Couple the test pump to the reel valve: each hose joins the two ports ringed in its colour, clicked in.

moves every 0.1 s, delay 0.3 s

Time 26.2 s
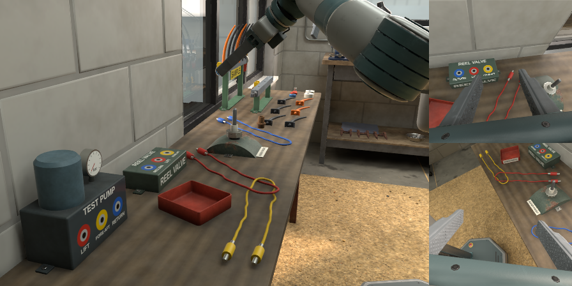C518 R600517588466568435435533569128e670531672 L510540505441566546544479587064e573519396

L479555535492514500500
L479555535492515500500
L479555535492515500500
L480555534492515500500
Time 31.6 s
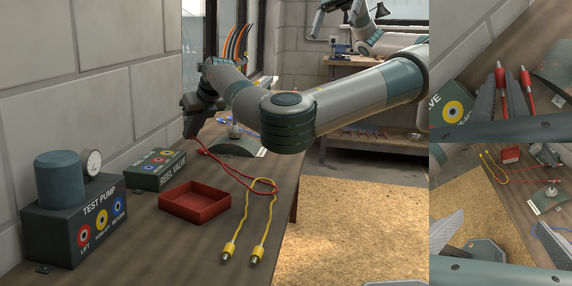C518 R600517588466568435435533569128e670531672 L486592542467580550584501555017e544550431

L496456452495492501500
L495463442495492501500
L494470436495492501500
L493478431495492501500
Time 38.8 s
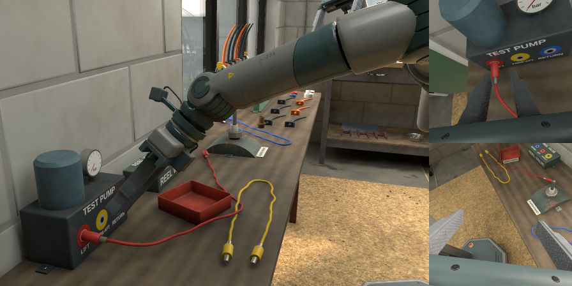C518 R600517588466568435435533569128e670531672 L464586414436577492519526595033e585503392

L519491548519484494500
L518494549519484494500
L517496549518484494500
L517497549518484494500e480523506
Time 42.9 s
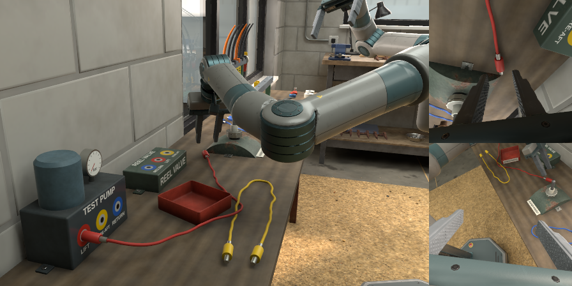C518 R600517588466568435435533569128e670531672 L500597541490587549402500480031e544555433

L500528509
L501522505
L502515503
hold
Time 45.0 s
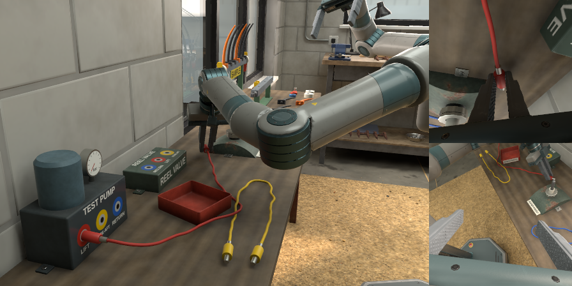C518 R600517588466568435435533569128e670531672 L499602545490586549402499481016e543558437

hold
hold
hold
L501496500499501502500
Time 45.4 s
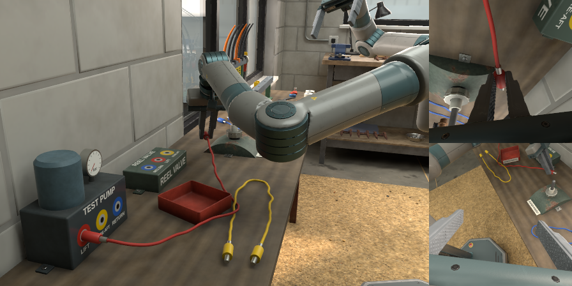C518 R600517588466568435435533569128e670531672 L499594545490587549402500482017e542556437

L500493499498503505500
L498487497496506510500
L496483495494509514500
L494479492492512517500
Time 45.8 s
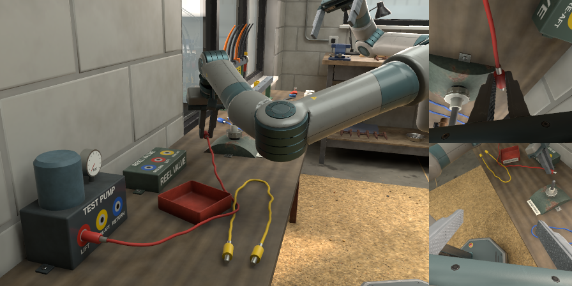C518 R600517588466568435435533569128e670531672 L499593545489587549402498483017e542556437

L493478490490513518500
L491477487490514518500
L490478486489514518500
L488480484488514518500
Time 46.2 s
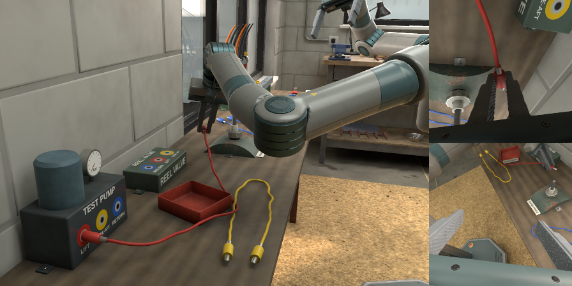C518 R600517588466568435435533569128e670531672 L497588543480588544402480495017e541553438

L487481483488514518500
L487482481487514518500
L486483481487514517500
L486484480486514517500
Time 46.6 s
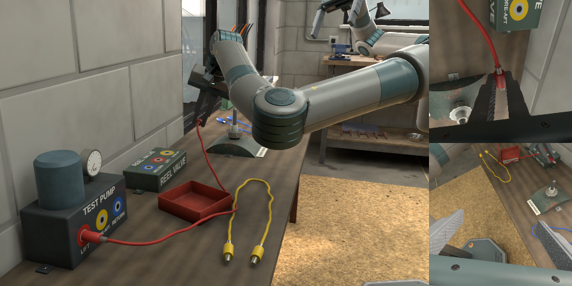C518 R600517588466568435435533569128e670531672 L493581538469588537409462514017e541549437

L485485480486514517500
L485487479485514516500
L485488478485513516500
L484489478484513516500
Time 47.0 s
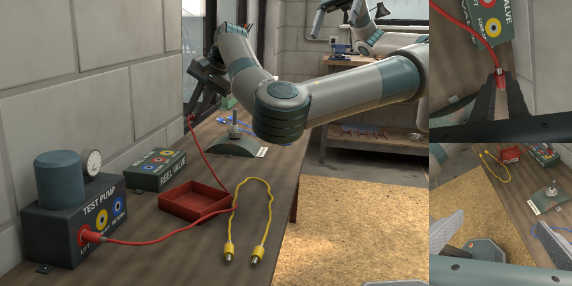C518 R600517588466568435435533569128e670531672 L487576531457585530421449534016e541546435

L484491478483513516500
L484493478483513515500
L484494478483512514500
L484496477482512514500
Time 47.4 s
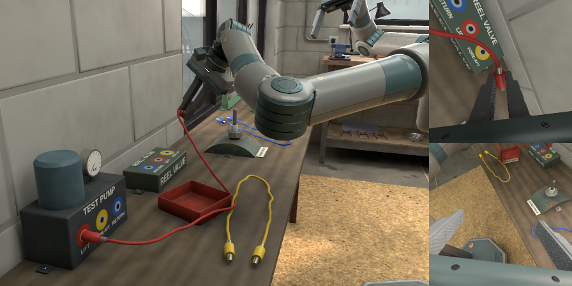C518 R600517588466568435435533569128e670531672 L482573524446581522437444554017e542543432

L484499477482512514500
L484502478481512514500
L485506479481511513500
L486509480480511513500
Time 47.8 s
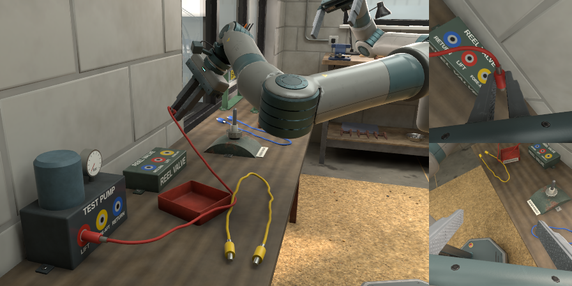C518 R600517588466568435435533569128e670531672 L476571517436576515454448572017e544542428

L488513482480511513500
L490515486479511513500
L492516488479510512500
L494516491479509512500
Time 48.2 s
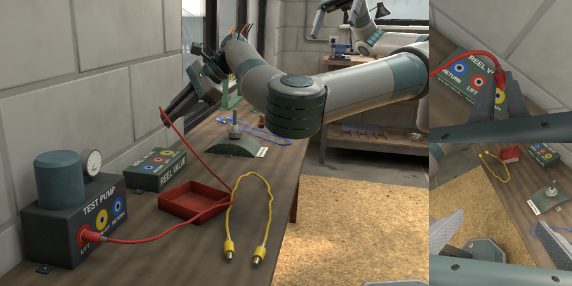C518 R600517588466568435435533569128e670531672 L471574510427568508471459587017e546541425

L496515494479509511500
L498514496479508511500
L499512497480507510500
L500509498483506508500
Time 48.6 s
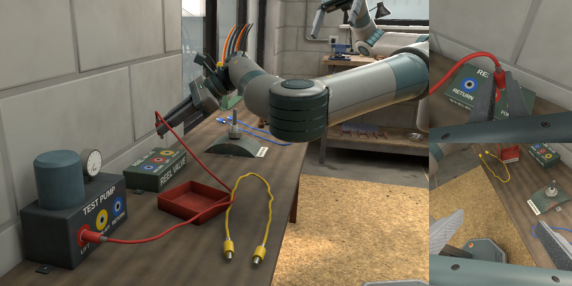C518 R600517588466568435435533569128e670531672 L468580507419559501485478596017e547543424

L500506498488504506500
L501503499493502503500
hold
hold
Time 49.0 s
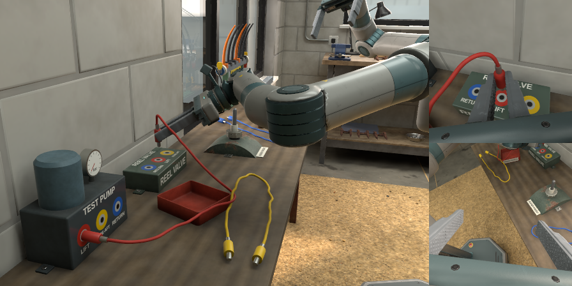C518 R600517588466568435435533569128e670531672 L467583506414551496494496600017e547546425

hold
hold
L501507501
L501514501499500500500
L501519500
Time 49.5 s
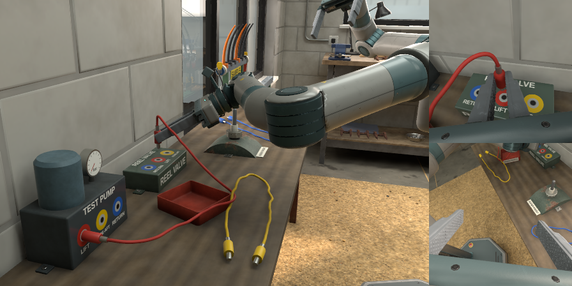C518 R600517588466568435435533569128e670531672 L467584505413550495494499600017e546546426

L502518500e498504504
L502517500e498505505
L502515500
L502516500
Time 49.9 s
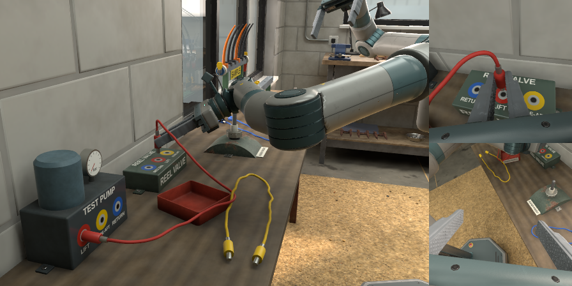C518 R600517588466568435435533569128e670531672 L467588506413550495494500600017e546548426

L502517500
L501519500500501499500
L501524500500501497500
L501529500500501495500
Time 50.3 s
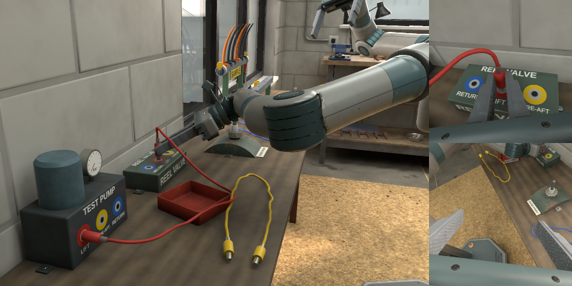C518 R600517588466568435435533569128e670531672 L467593506413549495494500600017e546549427

L501530500500500494500
L501531500499500493500
L501529500
L501519500499500494500
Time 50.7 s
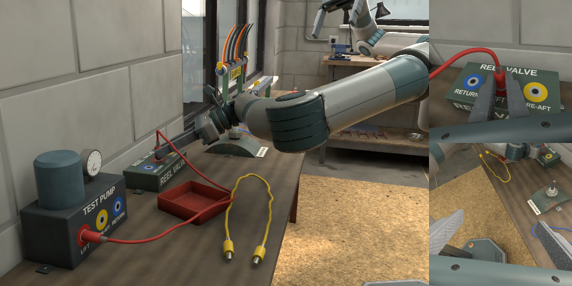C518 R601516588466568435435533569128e669531672 L467595505412547496495499600016e547550426

L502511500499501495500
L502503500499501496500
L502497501499501497500
L502495501
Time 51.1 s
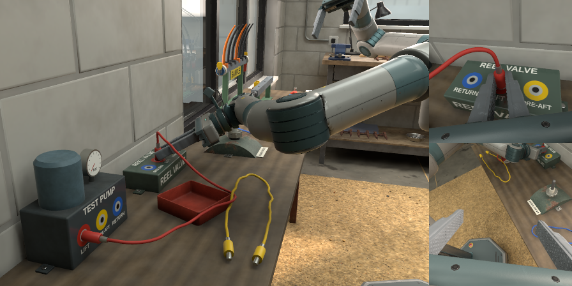C518 R601517589466568435435533569128e669532672 L467596505412547495494499600017e547550427

hold
hold
L502495500500500500500
hold
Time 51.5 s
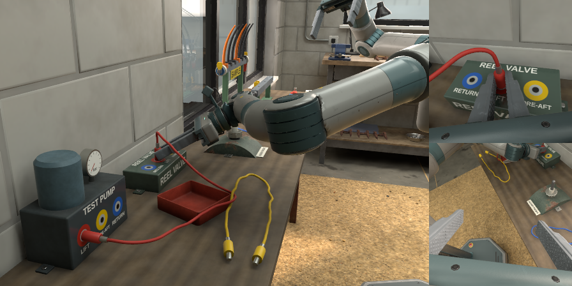C518 R600517588466568435435533569128e669531672 L467596505413550496495500600017e546550426

hold
L502495500500500501517
hold
hold
hold
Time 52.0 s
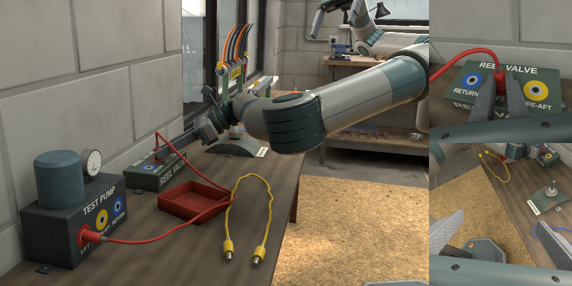C518 R600517588466568435435533569128e670531672 L467596505414550496495500600018e547549426

L504501501
L510497501
L519490501
L529481501501499499500
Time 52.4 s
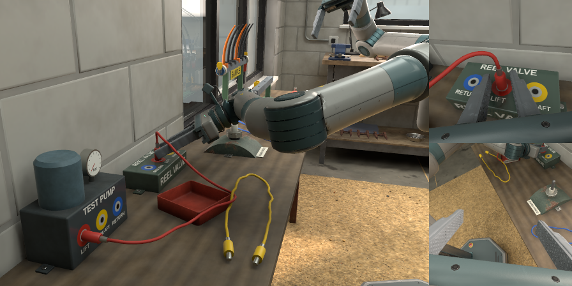C518 R600517588466568435435533569128e670531672 L467594505413549496495500600034e547549426

L534473498503496497500
L534465495506493494500
L531460488508490491500
L528457480510487489500
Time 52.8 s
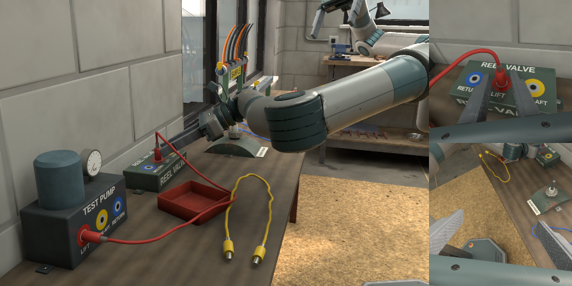C518 R600517588466568435435533569128e670531672 L473591506414550496495499600034e547548425

L527459471511484488500
L526463463511482487500
L526470456511481487500
L526476450510481488500
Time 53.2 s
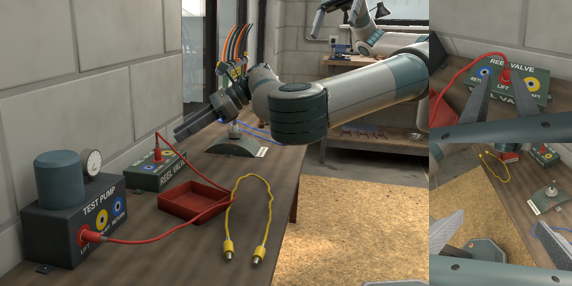C518 R600517589466568435435533569128e670531672 L482579501419558491483491598034e548542422

L526483446510480489500
L525489444509479489500
L524494442508479489500
L523498441507478489500
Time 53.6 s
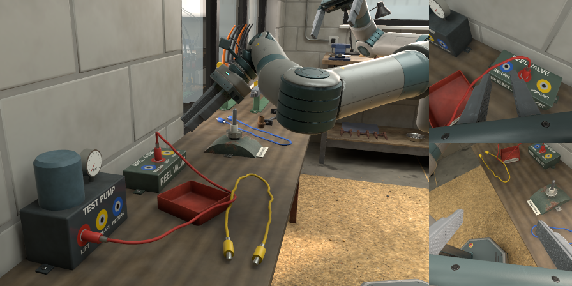C518 R600517588466568435435533569128e670531672 L490569487431570484462484591034e553534414

L523502441506478490503
L523506441505478491500
L522510441504477491500
L522514442503477492500e525489480
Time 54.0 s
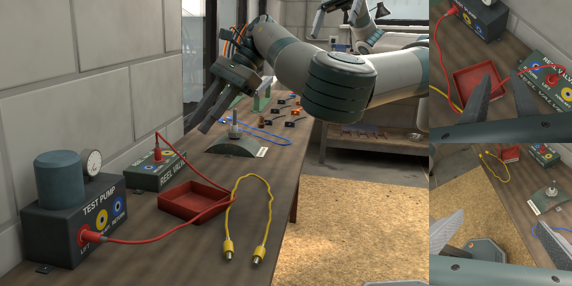C518 R600517588466568435435533569128e670531672 L497567468445580476440482578034e563527404

L521517443502477492500e522491484
L520521444502477493500
L519525445501476493503
L518529448500476494500
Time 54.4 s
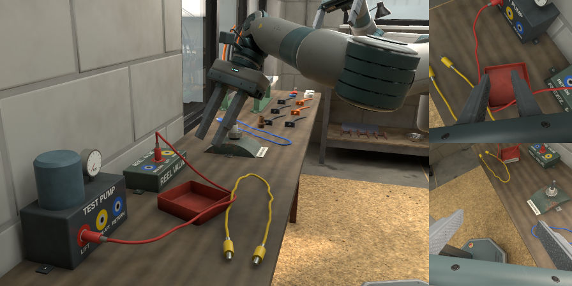C518 R600517588466568435435533569128e670531672 L503571449460586468421485559037e573521395

L517533453498476494504
L515536459497476494500
L513537466496477495500
L511536474496477496500
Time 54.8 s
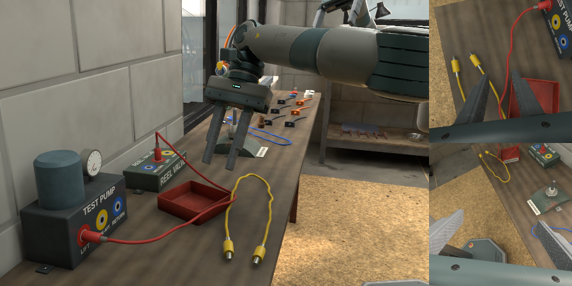C518 R600517588466568435435533569128e670531672 L509579432476589460407491536041e580517391

L509531481496480497500
L507524487496485498500
L505516492497490499500
hold
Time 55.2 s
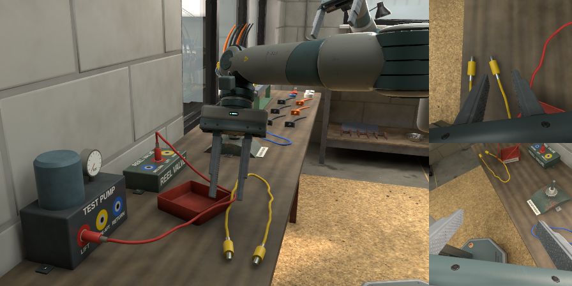C518 R600517588466568435435533569128e670531672 L512591421493588453401498511041e578518392

hold
hold
hold
L501504497500500500497
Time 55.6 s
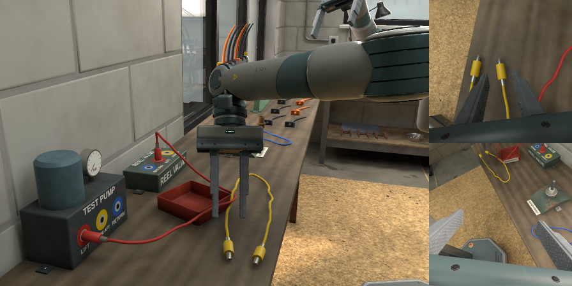C518 R600517588466568435435533569128e670531672 L513596418500587450400500500041e576519394

L501511493500500500491
L501520488
L501526485
L502528487
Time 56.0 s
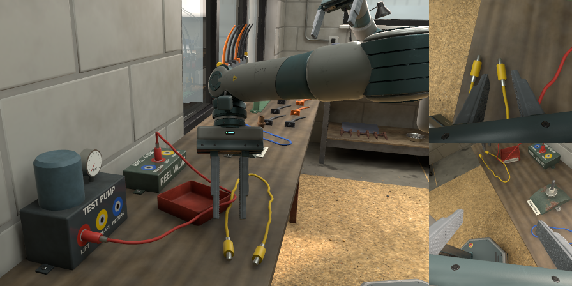C518 R600517588466568435435533569128e670531672 L513597418500586450400500499032e576519394

L502526490501500500500
L502521494
L501515497
L501509499500500500500
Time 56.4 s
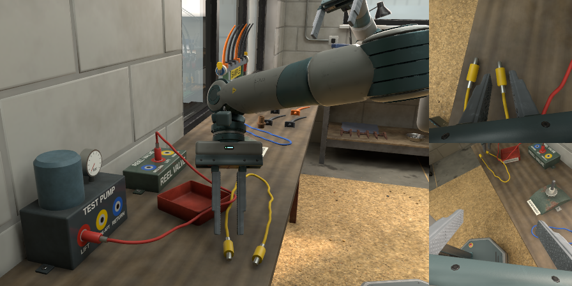C518 R600517588466568435435533569128e670531672 L513605413500586450400500499032e576519394

hold
hold
L502500501500500500468
hold
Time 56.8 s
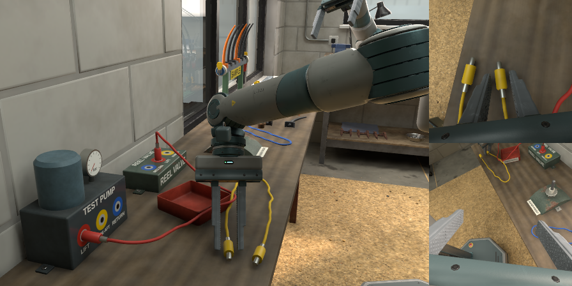C518 R600517588466568435435533569128e670531672 L513610412501587450400500499032e576519394

hold
hold
L501498500
L501493500
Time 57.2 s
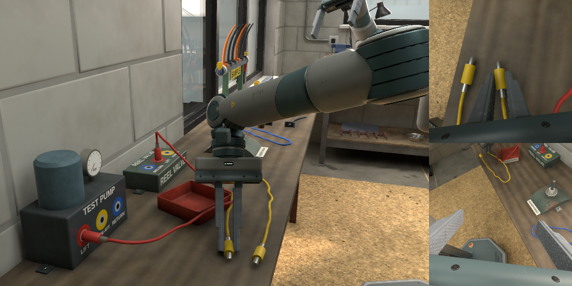C518 R600517588466568435435533569128e670531672 L513610412501587450400500499017e576519394

L502486500
L502472500
L502461500e501502499
L502459500e499505500
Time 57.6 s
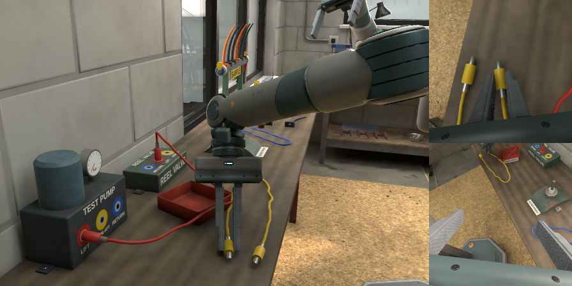C518 R600517588466568435435533569128e670531672 L513609412501587450400500499017e576519394

L501465500e496505502
L502477500e493505504
hold
hold
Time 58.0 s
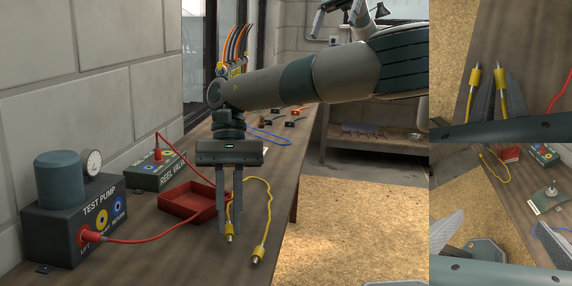C518 R600517588466568435435533569128e670531672 L513598412500587450400500499017e579518392

L501498500
hold
hold
hold
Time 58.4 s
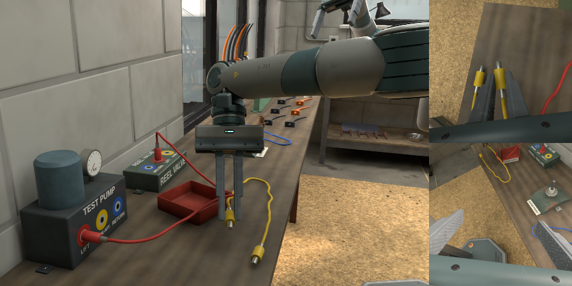C518 R600517588466568435435533569128e670531672 L513594412501587450400501499017e579517392

L501497500501502500500
L499494500502505499500
L497488501503511499500
L494484501504516498500
L490482501505520498500
L486482501505522498500
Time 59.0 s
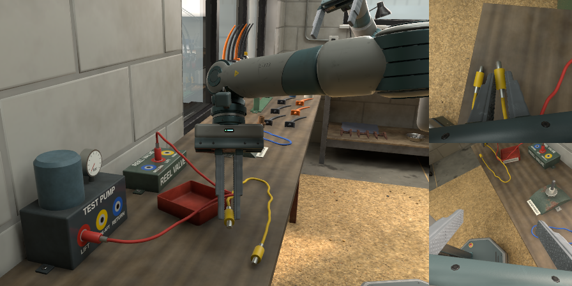C518 R600517588466568435435533569128e670531672 L513593412500587451400501502017e580517391

L482484501505523498500
L479488502504523498500
L477491501504523499500
L475494501503524500500
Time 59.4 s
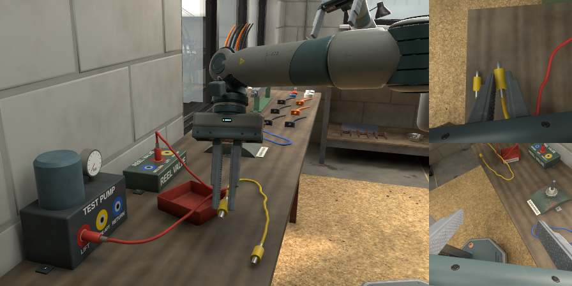C518 R600517588466568435435533569128e670531672 L509588413492590456403503524017e584514389

L475496501503524500500
L474498501502524500500
L474500502502524501500
L474502502501524501500e489510505
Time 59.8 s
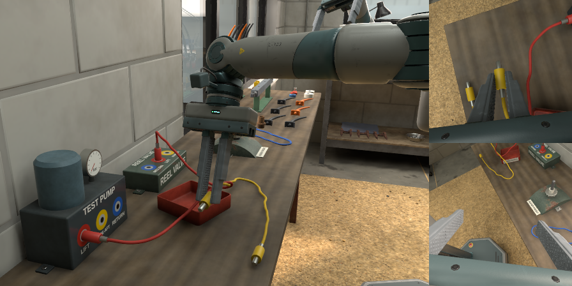C518 R600517588466568435435533569128e670531672 L501585413483592464413503548017e585514389

L474504502500524502500
L475505502500524502500
L475506502500524503500
L476507502499524503500
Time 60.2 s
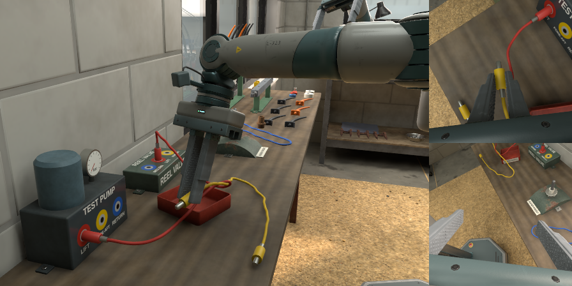C518 R600517588466568435435533569128e670532672 L492585413474592471428502570017e585514389

L476508502498524504500
L476509503498524504500
L477510503497524505500
L477511503497524505500
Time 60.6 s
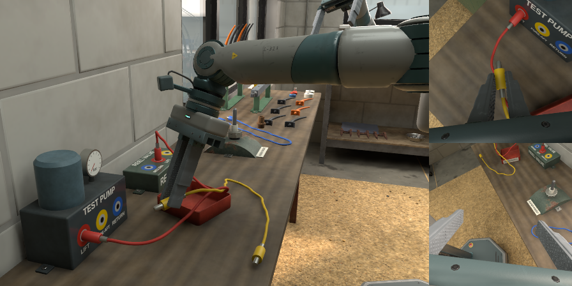C518 R600517588466568435435533569128e670531672 L484587414465591478449501586017e585515389

L478512503496523506500
L479512504496523506500
L481513504495523506500
L482513504494523507500
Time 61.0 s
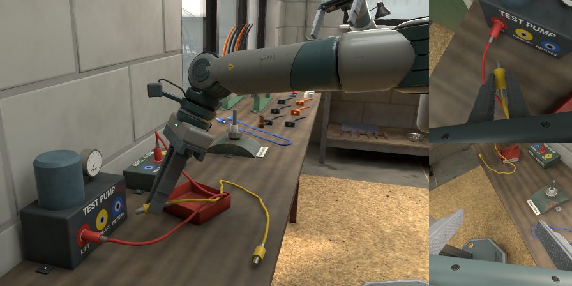C518 R600517588466568435435533569128e670531672 L476591415456589486474502597017e584515389

L484513504494522507500
L486512504494522508500
L489511505494521507500e489510505
L491510504493520508500e490512504
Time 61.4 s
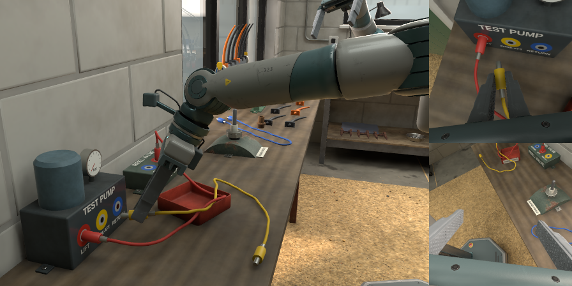C518 R600517588466568435435533569128e670532672 L469595416448585493499507600017e583516390

L493507503494516506500
L495505503496512505500
L498503502
L500501501499503502500
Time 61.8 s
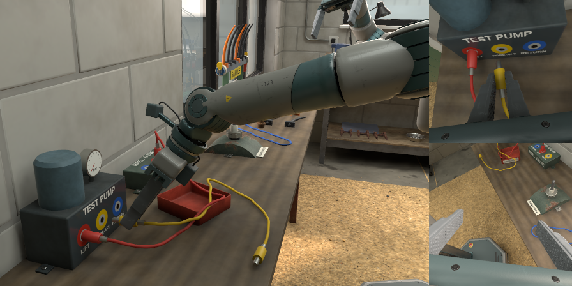C518 R600517588466568435435533569128e670531672 L464599417441580500521515597016e584517389

hold
hold
hold
L499499501498500497500
